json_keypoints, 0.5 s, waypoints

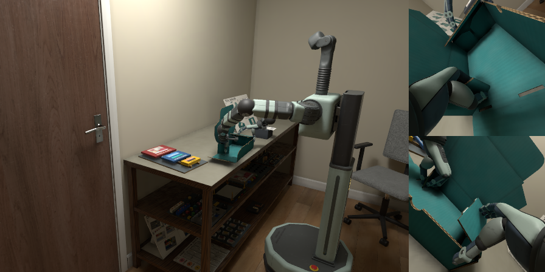R 500 -59 859, 28 14 -95, 94 14 30, 81, tips 13 -19 100, 18 97 100, 3 97 101, -11 97 98. L 558 121 794, 1 -1 -100, -38 93 -1, 0, tips 16 -27 103, 18 -37 104, 4 -35 103, -9 -33 100. Base. Camera -232 1632 1413, 51 -81 -29, -84 -54 2
{"right": {"points": [466.0, -75.9, 973.5, 452.2, -66.5, 844.4, 547.1, -52.2, 874.5], "thumb": [12.8, -18.6, 99.6], "index": [17.8, 96.8, 100.0], "middle": [2.6, 97.2, 101.0], "ring": [-10.5, 96.6, 98.4]}, "left": {"points": [557.6, 122.4, 913.5, 554.7, 130.1, 793.4, 562.2, 111.6, 793.7], "thumb": [15.8, -27.3, 102.6], "index": [17.6, -36.7, 103.6], "middle": [4.0, -34.5, 103.3], "ring": [-9.4, -33.3, 99.8]}, "base": [0.0, 0.0, 0.000]}

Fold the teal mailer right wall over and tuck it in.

{"right": {"points": [480.5, -56.0, 969.5, 453.5, -65.1, 842.5, 548.4, -36.8, 860.2], "thumb": [13.6, -15.8, 100.6], "index": [19.8, 93.6, 101.4], "middle": [4.5, 95.5, 101.8], "ring": [-10.5, 96.2, 98.2]}, "left": {"points": [556.6, 123.5, 904.9, 552.6, 131.5, 784.8, 560.2, 112.9, 785.0], "thumb": [18.0, -61.3, 83.2], "index": [13.4, -15.4, 89.4], "middle": [5.4, -25.1, 96.8], "ring": [-9.2, -33.7, 100.4]}}
